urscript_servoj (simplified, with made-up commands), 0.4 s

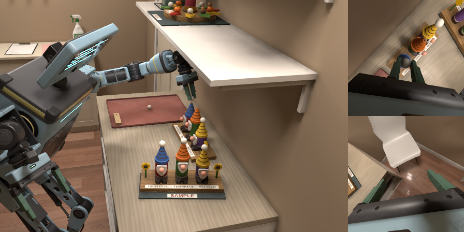R joints 148 101 -80 134 -93 97 -136, 367 -471 267, 55 -14 -82, -25 -97 0, 110. L joints 104 63 -47 86 -95 94 -11, 584 439 213, 36 -22 -91, -50 -87 1, 25. Torso joints 373. Base. Camera 840 -1062 920, -20 86 -48, 97 25 5
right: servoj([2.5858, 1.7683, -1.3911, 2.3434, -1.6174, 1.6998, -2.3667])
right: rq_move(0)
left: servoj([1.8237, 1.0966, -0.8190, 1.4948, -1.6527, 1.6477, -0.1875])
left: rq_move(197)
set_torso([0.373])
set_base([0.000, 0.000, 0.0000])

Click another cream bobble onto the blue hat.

left: servoj([1.7953, 1.1068, -0.8209, 1.5085, -1.6533, 1.6204, -0.1877])
left: rq_move(218)
set_base([0.000, 0.000, 0.0001])
